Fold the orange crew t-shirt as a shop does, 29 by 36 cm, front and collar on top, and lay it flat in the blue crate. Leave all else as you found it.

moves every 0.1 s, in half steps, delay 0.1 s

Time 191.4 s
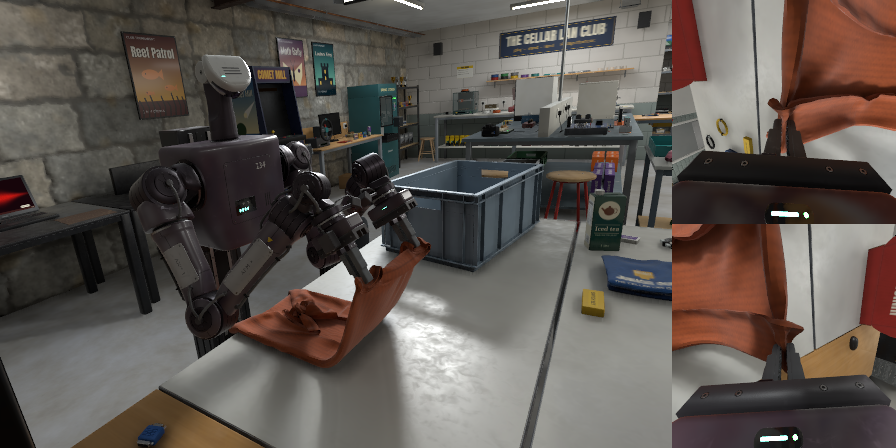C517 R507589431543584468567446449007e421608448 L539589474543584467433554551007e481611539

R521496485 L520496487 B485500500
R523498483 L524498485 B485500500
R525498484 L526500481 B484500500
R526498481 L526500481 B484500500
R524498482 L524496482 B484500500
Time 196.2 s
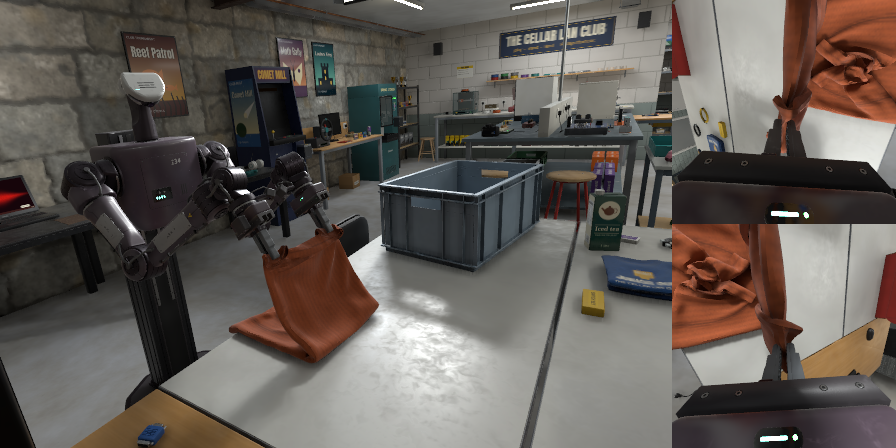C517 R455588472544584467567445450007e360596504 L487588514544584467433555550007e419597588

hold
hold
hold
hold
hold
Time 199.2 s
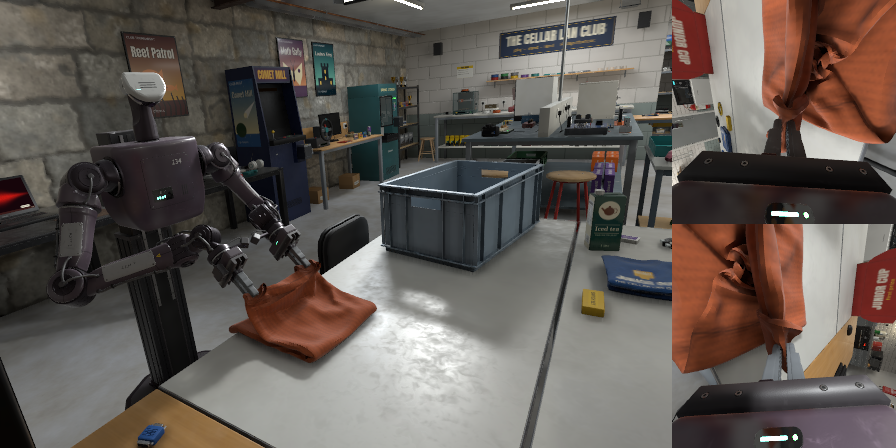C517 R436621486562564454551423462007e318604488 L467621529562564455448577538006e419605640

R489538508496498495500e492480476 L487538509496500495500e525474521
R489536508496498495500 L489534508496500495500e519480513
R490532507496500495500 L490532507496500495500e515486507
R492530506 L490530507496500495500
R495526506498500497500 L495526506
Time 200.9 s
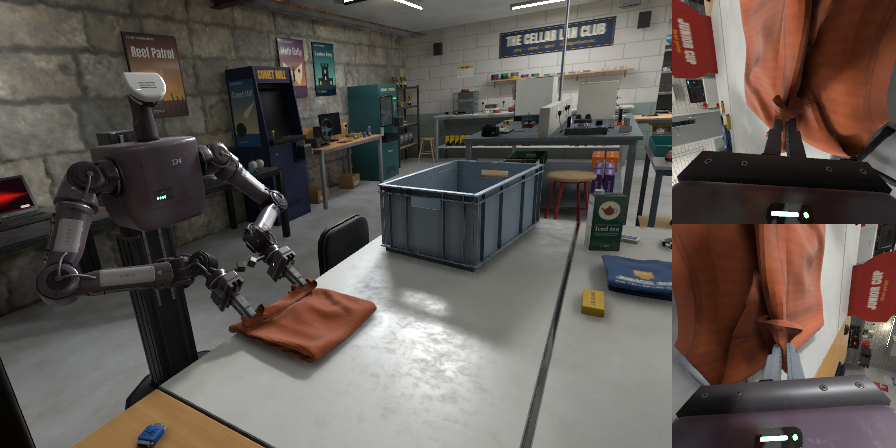C517 R431637490566557452546418466007e316598481 L463637533566557452454582534006e427597647

R487502509 L489502508498502497500
R487504509498502497500 L489504508498502497500
R489506508498502497500 L490504507
R488506507498502497500 L492506506498500497500e504496502
R489508505 L492508503498500497500
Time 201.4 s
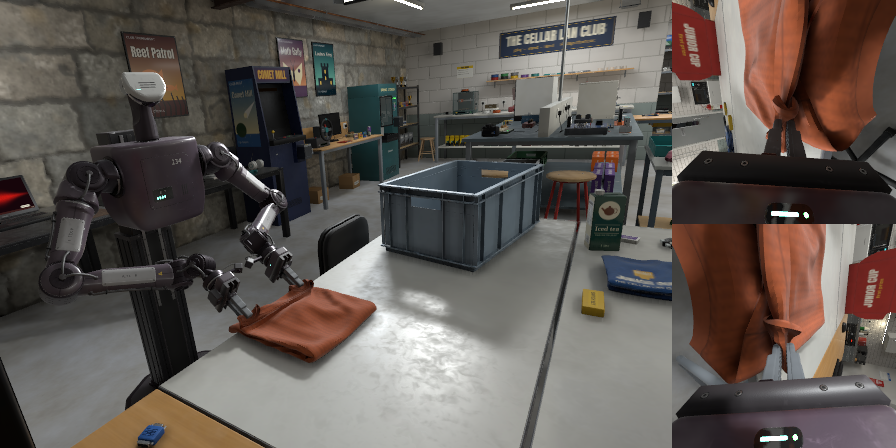C517 R428638492567554450543416467007e318597480 L461638535567555449456584533006e427596649

R494510505499502498500 L494510502
R495510504 L494510502499502498500
R495506504499500498500 L497506502
L497502502
hold
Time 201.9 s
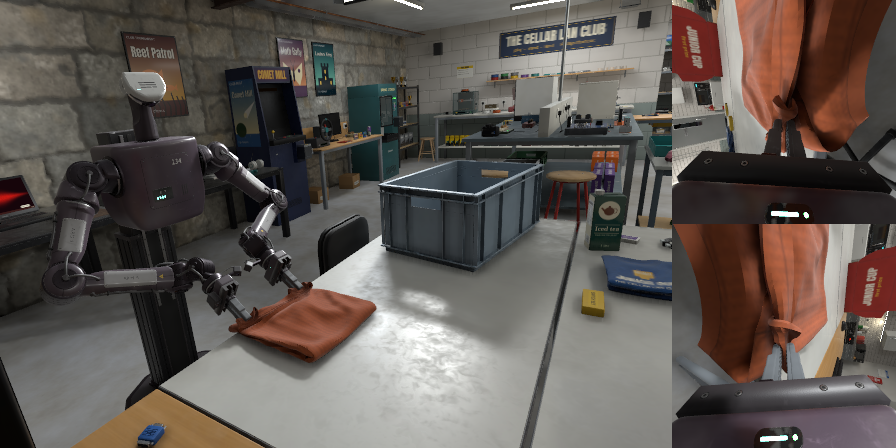C517 R427641493567553449542415467007e318598481 L460641535567553448458585533006e427596649

hold
R498500501
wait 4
R500498500500500500506 L500498500500500500507
R500496500500500500509 L500496500500500500510
R500494500 L500494500
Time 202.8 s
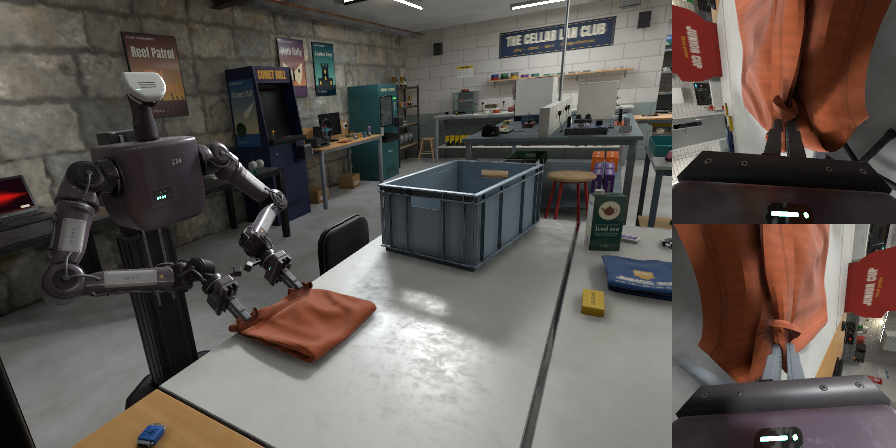C517 R427641493567553449542415467007e318598481 L460641535567553448458585533006e427596649

R500494500501500502514 L502494499501500502514
R500494500 L502494499
R500494500501500502505 L500494500501500502506
R500492500501500502500 L498494501
R498492501501500502506 L498494501501500502507
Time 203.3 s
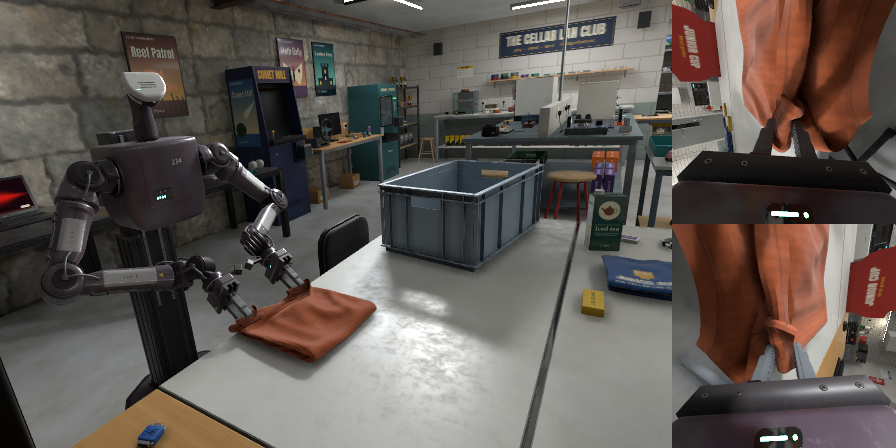C517 R428640492566555449543416466026e318598480 L460640535566555449457584534025e427596649

R497494502504500505500 L498494501504500505500
R497496502506500508507 L496494501506500508507
R494496505508500511500 L492496503508500511500
R490496507509500513508e482508506 L489496505509500513508
R489496508509500513500e479514513 L488496507509500513500
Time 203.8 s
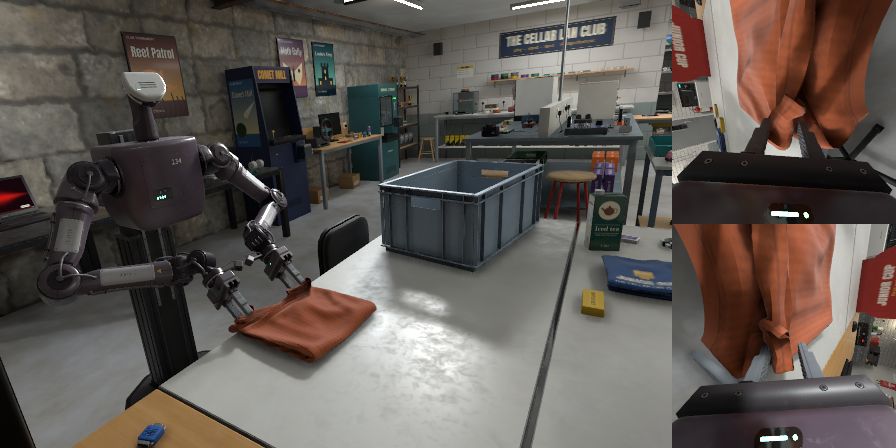C517 R427639493562562452549422462046e316598481 L460639535562562452451578538046e426596650

R489496508512500513508e477524529 L488496507511500515508
R490496507512500513500e478532541 L488496507512500513500
R492494506511500515508e486540555 L491496504513500515508
R494496505514500519500e496552580 L494496502514500519500
R497498502518500524508 L497498502518500524508
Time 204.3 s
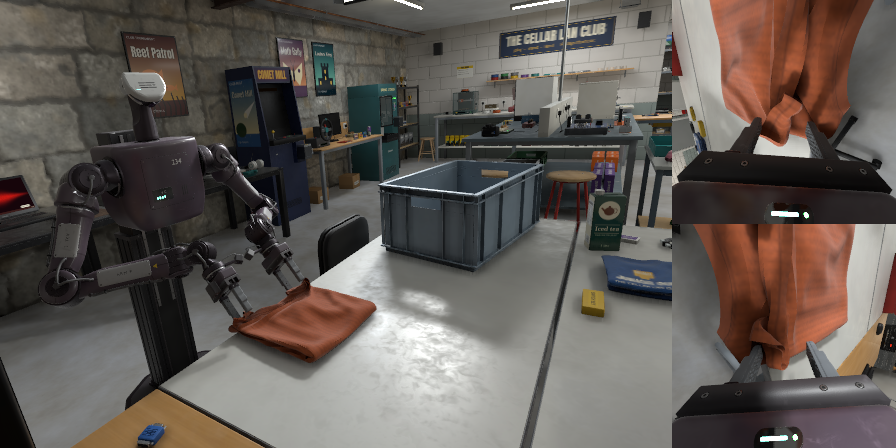C517 R425638495552575460560434454063e311604489 L457638536552575460440566546063e417603649

R496498498519500526500 L501498504522500526500
R499496496519500526508 L502498503522500526508
R502496496519502526500 L503496498521500525500
R503496498521502525505 L502494496519500523505
R502496499519500523500 L502494496519500523500
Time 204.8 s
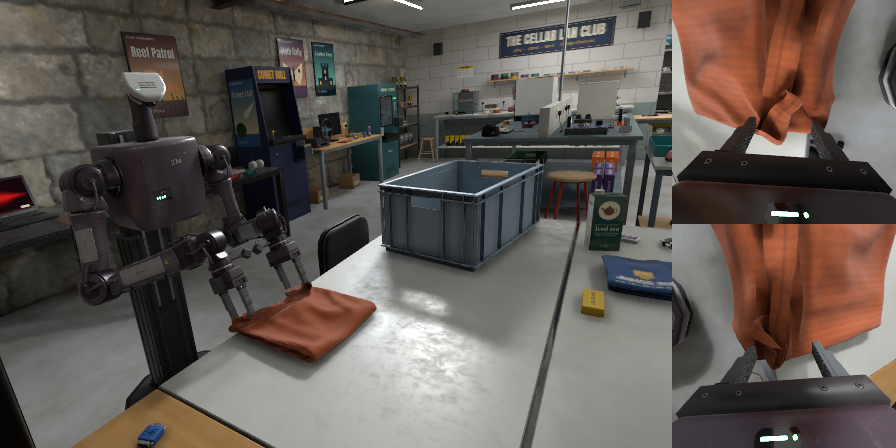C517 R425637494531592476573460444084e320615512 L458637537531592476427540556084e392617621

R500494500517500523500 L502494499517500523500
R502494499515500521500 L500494500515498521500
R503494500514500519500 L500494500516498518500
R501496502508500511500 L500496500510500510500
R498498501502500503503 L500496500502500503503e515498504
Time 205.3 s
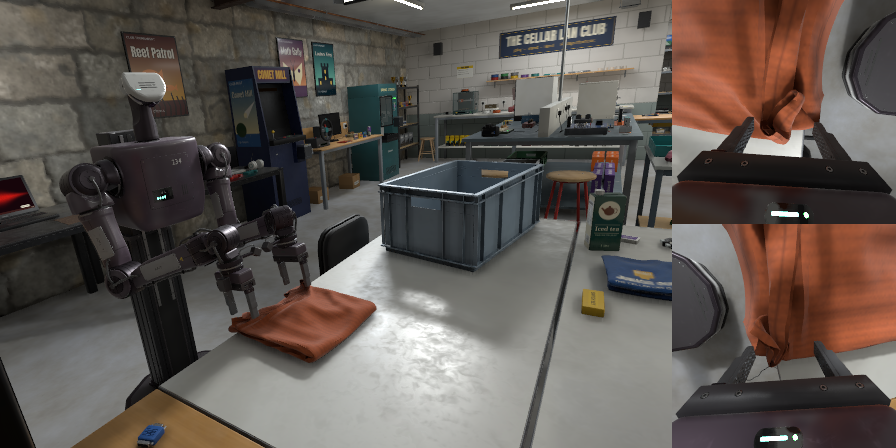C517 R426637494512599491578485440084e335614519 L458637536512599491422516560084e392614601

Le517502520
L498498501500500500500e517502520
R500498500 L498500501e517502517
R502498499501500502500 L500500500501500502500e518500507
R500496500507500510500 L500496500506500508500e519492486
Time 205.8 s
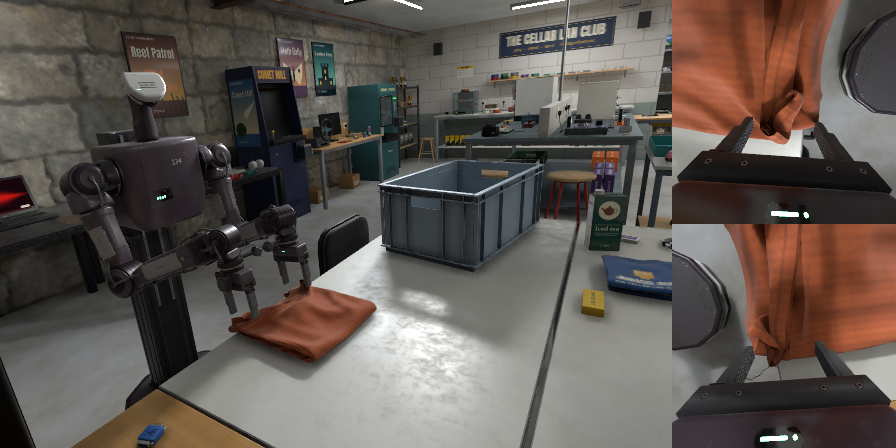C517 R425637494512599491578486440087e336614519 L458637536511599491422514560087e396614605

R500496500511500515500 L502496499511500515500
R502496499512500516500 L502496499513500515500
R502496499511500515503 L500496500512500513503
R500496500508500511500 L500496500508500511500
R498496501506500508500 L500496500506500508500
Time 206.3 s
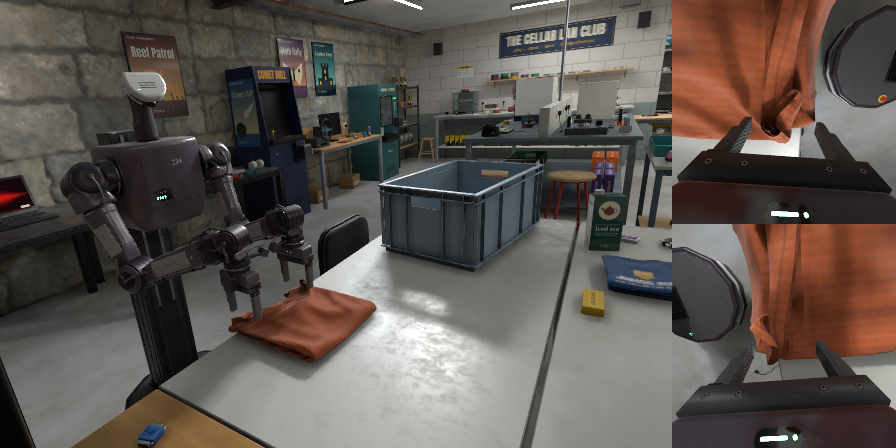C517 R426636493499600501579502439090e345611519 L459636536499600501421498561090e401611599

L497496500
hold
R497498500500500500500 L498498501500500500500
hold
R500500500500500500494 L500500500500500500494
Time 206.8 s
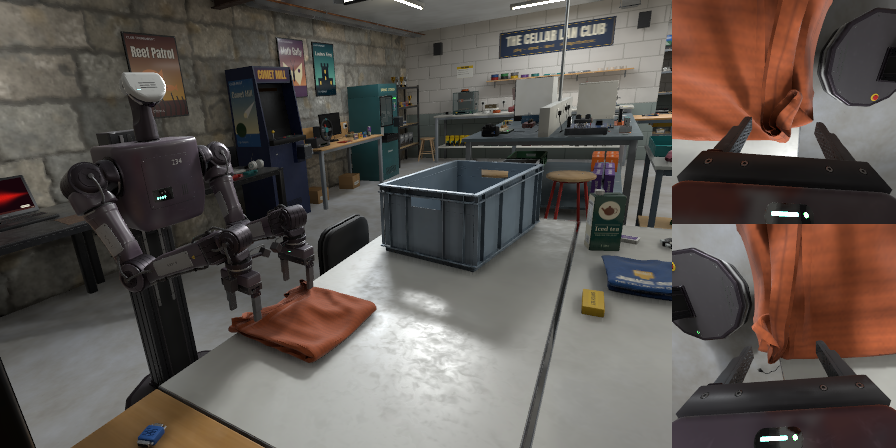C517 R426636493496600503579505439090e347610519 L459636536496600503421495561090e402610597

R503500498 L505500496
R506498495500500500484 L511498495500500500485
R509498496501500502500 L514498492
R511500495501500502477 L517500490500500500473
R511500492 L519500489
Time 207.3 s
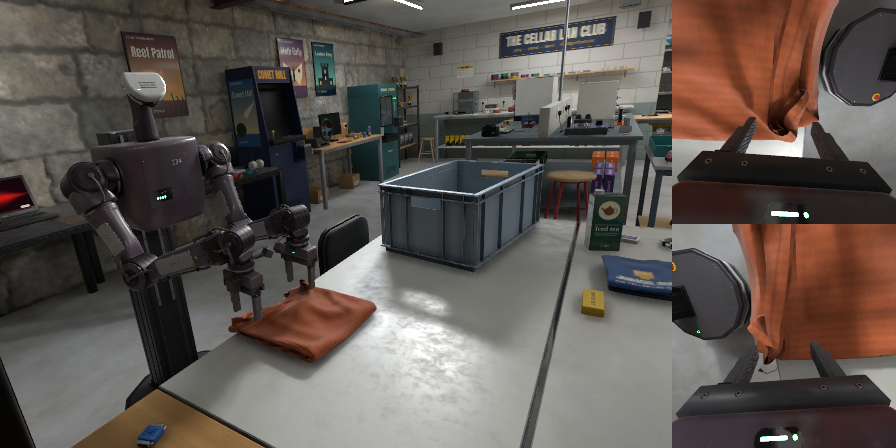C517 R428636492495600504579506439067e349609519 L462636534496600503421495561072e404609595

R511500492501500502486 L519500489500500500486
R512500493 L517500490
R512502493501500502485 L517502490499500498485
R508504494 L516504491
R506502495502500499488 L512504493500500500489
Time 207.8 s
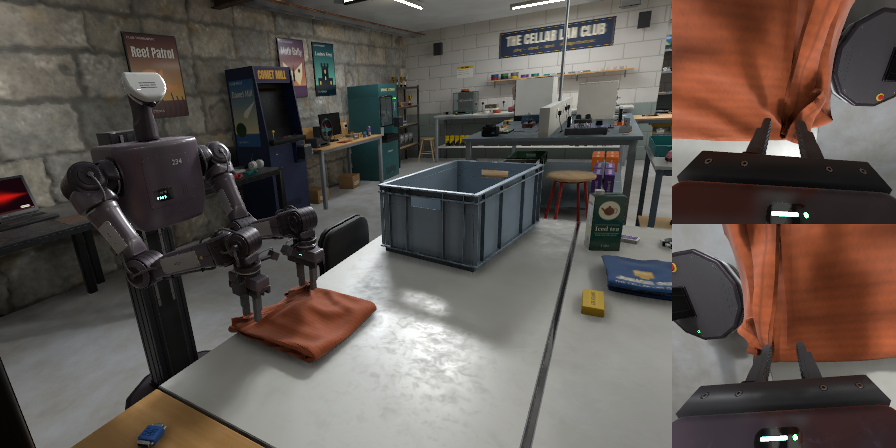C517 R432637490493600505579508439034e353606517 L467637531496600503421495561035e408606592

R503502498 L508504497
R502506499501500502500 L502506499
R500510500 L500508500
R498514501 L498512501
R498518501 L498516501
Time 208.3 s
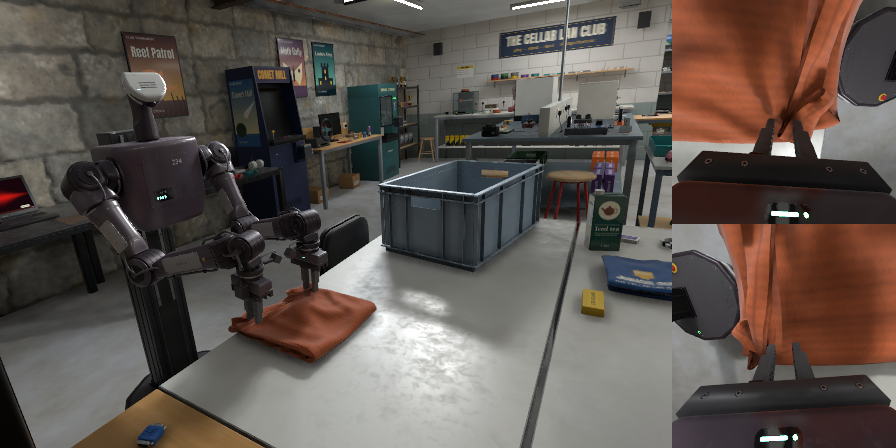C517 R433639489493600506579509439023e354605517 L469639530495600504421494561025e410605591

R498518501 L498518501
R498518501 L498518501
R498518501 L498518501500500500497
R497514500500500500497 L498516501500500500496
R497510500500500500496 L498512501500500500509
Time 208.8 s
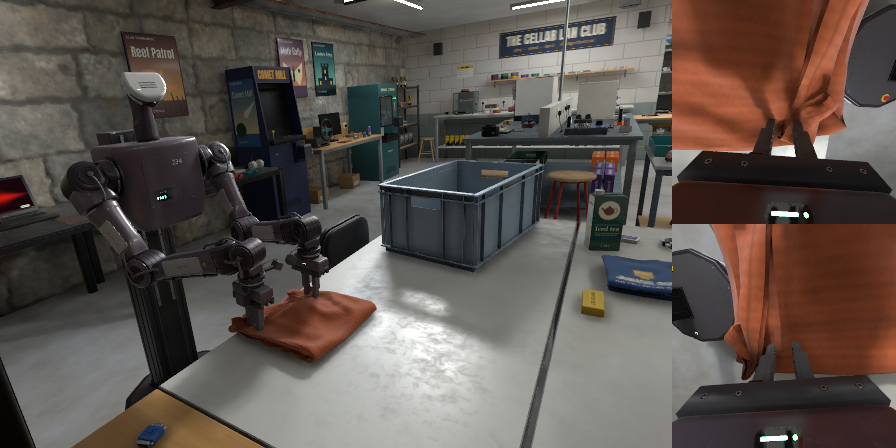C517 R433644489493600506579509439023e353606518 L469644530496600504421494561025e409605592

R498504501500500500509
hold
hold
hold
R500500500
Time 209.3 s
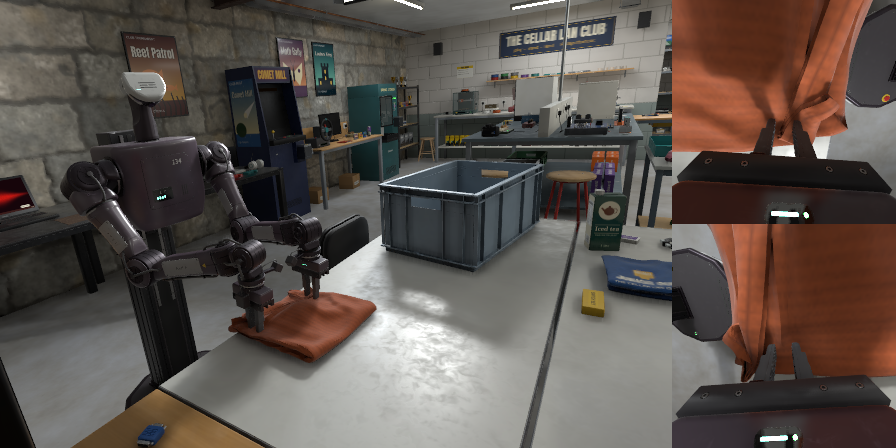C517 R433645489492600506579510439022e353606518 L469644530495600504421494561024e409605592

hold
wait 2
R498502501500500500506 L497504502506500508506
R498502501500500500511 L497504502511500515513
R496502501 L496504501508500511500
R494500502501500502516 L494502505505500506516
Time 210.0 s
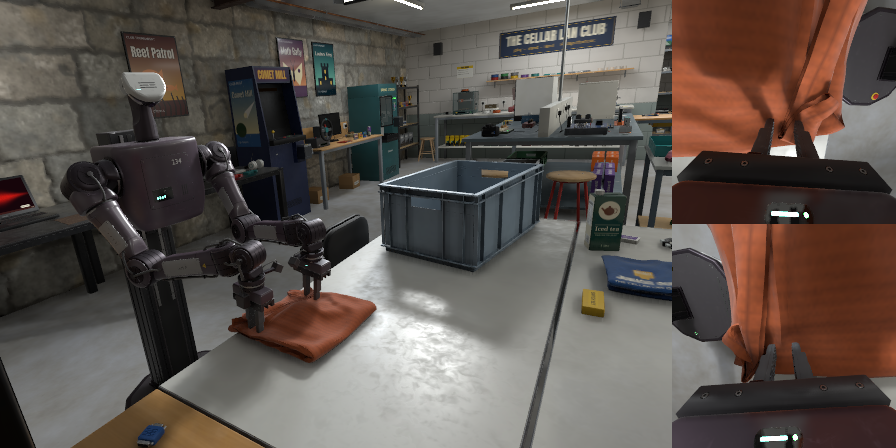C517 R433645489492600506579510439024e353606518 L469645530489599508422486561035e411603589

R494500505 L490502507501500502500
R494500505501500502506 L492504506499500498507
R494500505502500503500 L490504507498500497500
R494502505502500503505 L492504506498500497506
R494500505 L493504508498500497500
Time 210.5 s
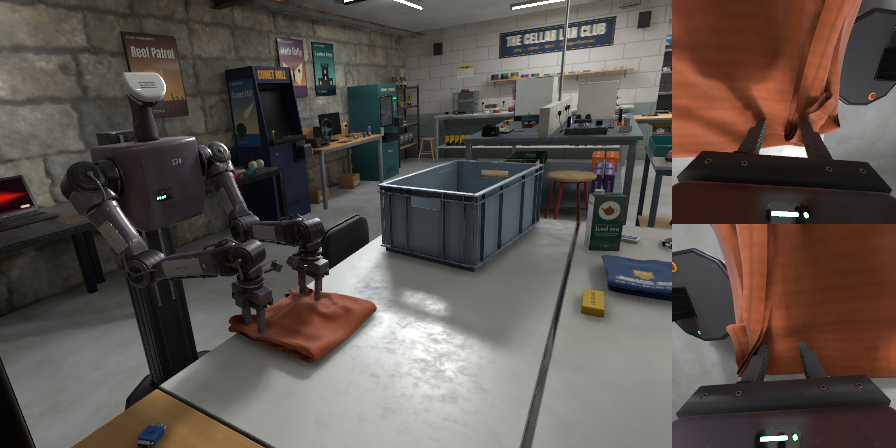C517 R432645490491599507579512440048e353606518 L467644531489599508422487561056e410604590

R492500506500500500506 L493504508498500497507
R492502506 L490504507
R492502503500500500505 L490504507500500497507
R492502503 L490502507
R494502505500500500506 L492502506499500498507
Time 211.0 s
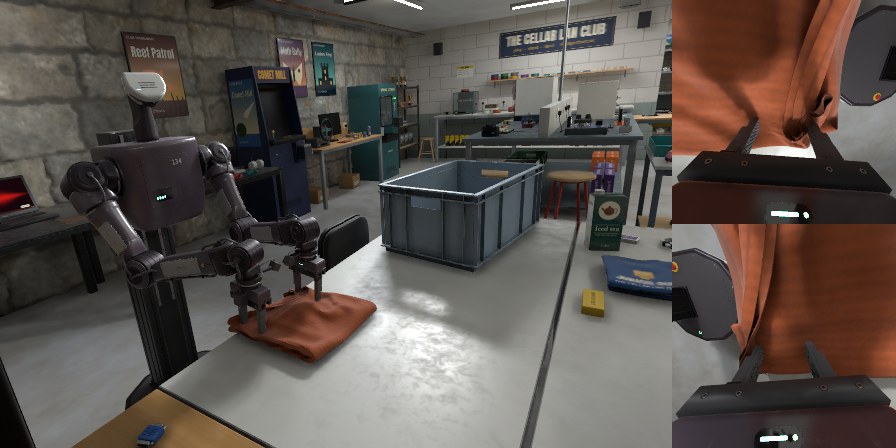C517 R430645491491599507579511440059e352607518 L466644532493600506421491561070e408606593

R492500506 L492504506
R492500506500502500505 L493502508500500500506
R492502506499502498500 L492502509500500500500
R494504505498500497506 L490504507500500500507
R494504505496500495500 L490502507500500500500
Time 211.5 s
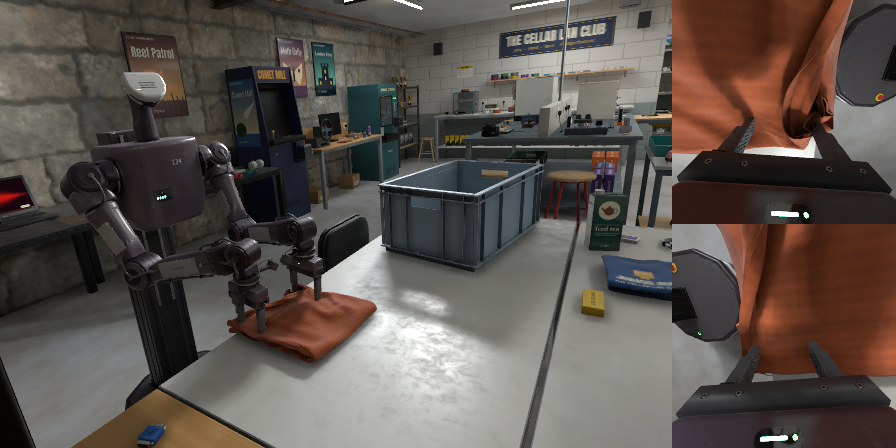C517 R429645492493600506579509439076e350608519 L464645533494600504421493561089e406608595

R492504503496500495505 L492502506500500500507
R491504504496500495500 L492502506500500500500
R492502506496500495506 L492502506499500498506
R492502506498500497500 L490504507
R494504505498500497505 L492502506499500498507
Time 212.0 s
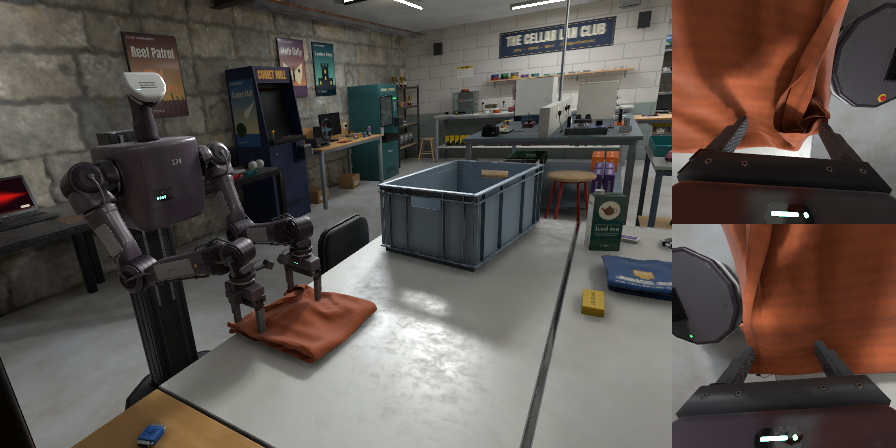C517 R427645493498600502579503439087e345610520 L462645535496600503421495561103e404610597

R494504505498500497500 L492502506
R494502505498500497500 L490504507499500498500
R492502503498500497500 L490504507
R492502503498500497500 L492502506
R495502504 L494502505500498500500
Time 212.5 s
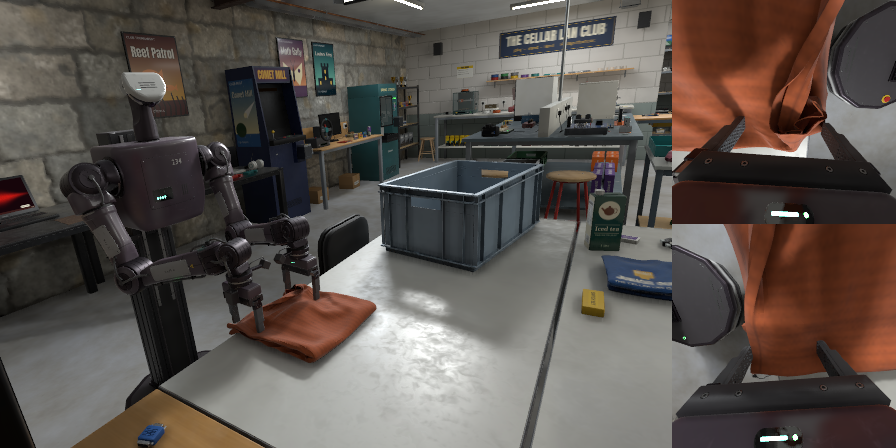C517 R426646494502600499579498439092e342612521 L461645536498600501421498561110e401611599

hold
hold
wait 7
L497498502
L495496504
L492494503
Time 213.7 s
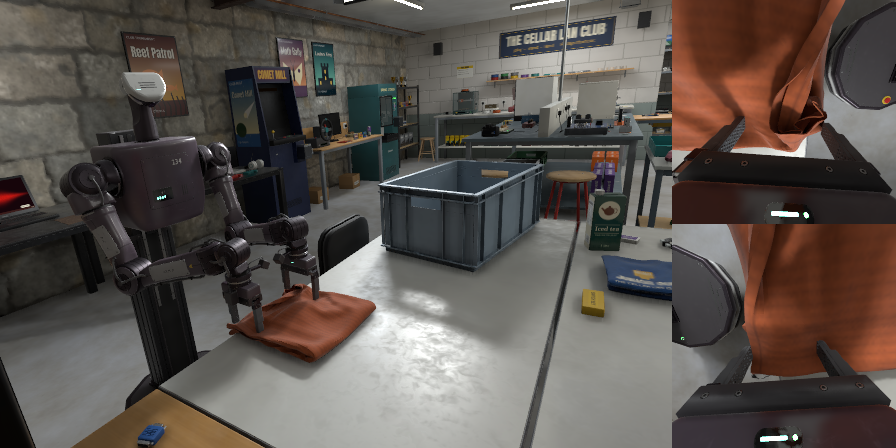C517 R426646495502600499579498439092e341612521 L460645536499600501421499561110e401612600

L491492502501500502500
L490492503
L488494504501500502500
L483496507
L480498510
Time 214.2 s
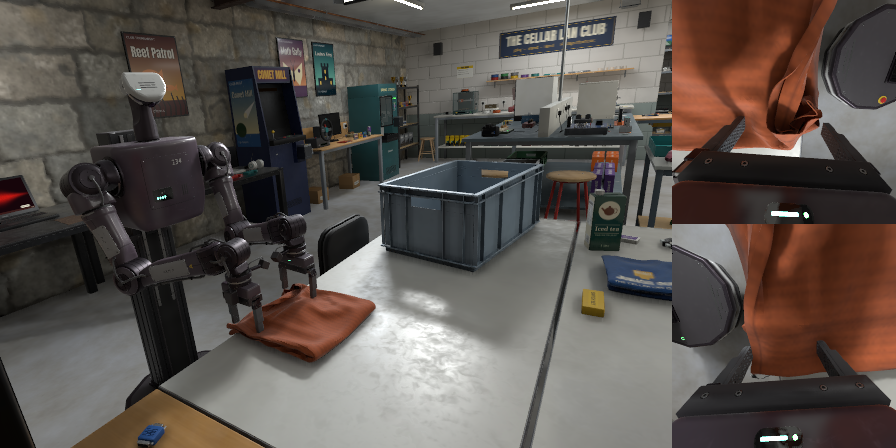C517 R426646495502600499579498439092e341612521 L458643537498600501421497561110e400612600

L475498513
L473498515
L475498516e482506509
L475496516e480506507
L476492518
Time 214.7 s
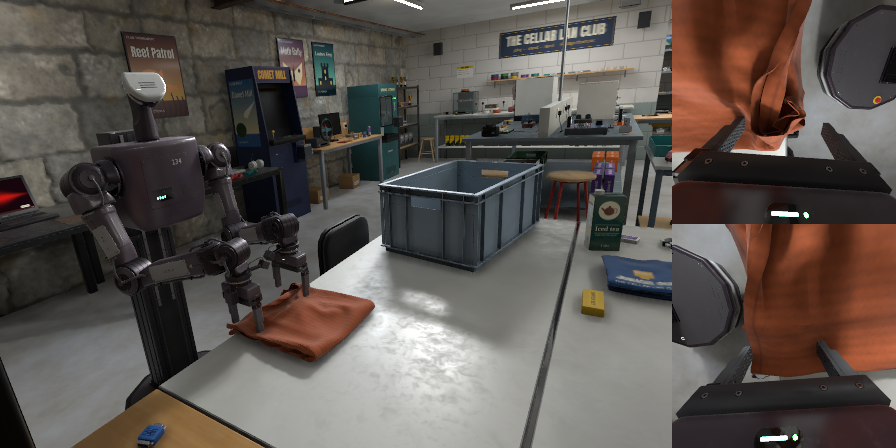C517 R426646495502600499579498439092e341612521 L452643540497600502421497561110e395614604

L475488521
L477488522
L477492522
L477498522
L478500524
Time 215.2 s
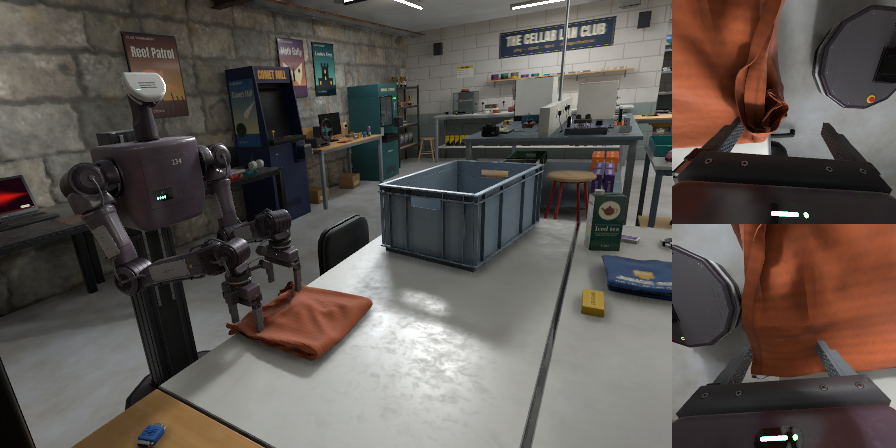C517 R426646495502600499579498439092e341612521 L446641545498600501421497561110e390616608

L478502524
L478504524
L479504523
L480506520
L479506518
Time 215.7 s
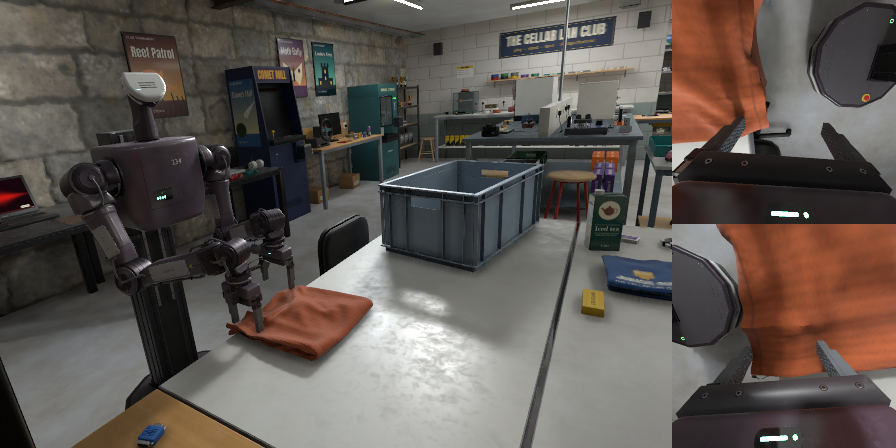C517 R426646495502600499579498439092e341612521 L440642552497600501421497561110e385617615

L480508517
L482508516
L483508515
L487508512
L489506508
